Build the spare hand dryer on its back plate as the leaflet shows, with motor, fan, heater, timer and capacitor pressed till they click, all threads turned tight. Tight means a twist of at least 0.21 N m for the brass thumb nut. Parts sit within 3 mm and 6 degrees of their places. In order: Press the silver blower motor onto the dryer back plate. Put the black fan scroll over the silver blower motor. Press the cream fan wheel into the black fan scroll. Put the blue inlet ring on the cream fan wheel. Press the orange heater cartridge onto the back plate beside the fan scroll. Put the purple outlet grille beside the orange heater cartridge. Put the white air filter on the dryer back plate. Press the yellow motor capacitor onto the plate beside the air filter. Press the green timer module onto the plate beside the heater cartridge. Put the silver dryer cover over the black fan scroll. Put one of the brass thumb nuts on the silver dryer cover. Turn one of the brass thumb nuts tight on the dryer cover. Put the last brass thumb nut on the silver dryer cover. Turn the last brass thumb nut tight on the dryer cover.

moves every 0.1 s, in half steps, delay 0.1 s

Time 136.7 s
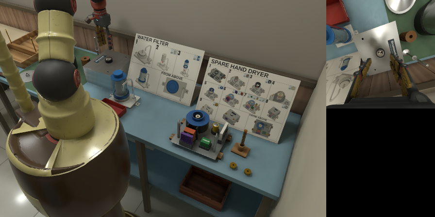C542 R419686596500600500429500570062e421560505

R500558494
R502536496
R500522494
hold
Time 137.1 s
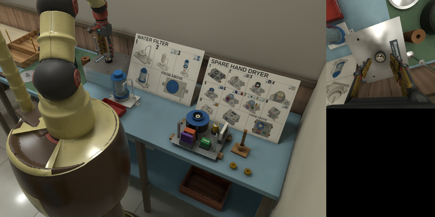C542 R419699596500600500429500570062e421568508

R500500494
hold
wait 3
R502496496
R502494493
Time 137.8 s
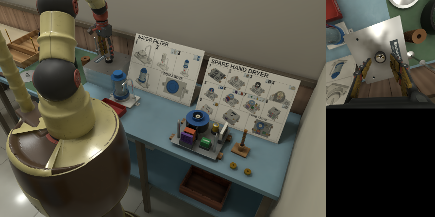C542 R419699596500600500429500570062e421568508

hold
hold
R500496497
hold
